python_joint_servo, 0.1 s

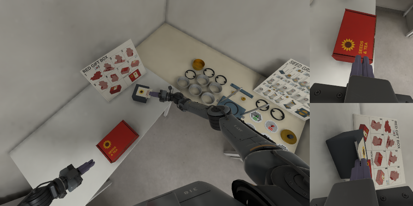R joints 40 21 -100 35 36 40 -16, 593 -104 81, 52 84 -17, 9 14 99, 0. L joints -28 107 -48 128 18 11 44, 241 325 203, 35 -61 -71, -86 -50 1, 4. Torso joints 559. Base. Camera 213 -17 886, 35 -11 -93, -30 -95 0
right.servo_j([0.707, 0.366, -1.741, 0.619, 0.620, 0.696, -0.283])
right.gripper.move(0.000)
left.servo_j([-0.486, 1.869, -0.840, 2.230, 0.311, 0.193, 0.766])
left.gripper.move(0.004)
torso.move(0.559)
base.move(0.000, 0.000, 0.000)

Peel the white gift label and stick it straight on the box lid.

right.servo_j([0.742, 0.424, -1.788, 0.725, 0.617, 0.634, -0.284])
left.servo_j([-0.486, 1.868, -0.840, 2.231, 0.311, 0.191, 0.766])
left.gripper.move(0.007)
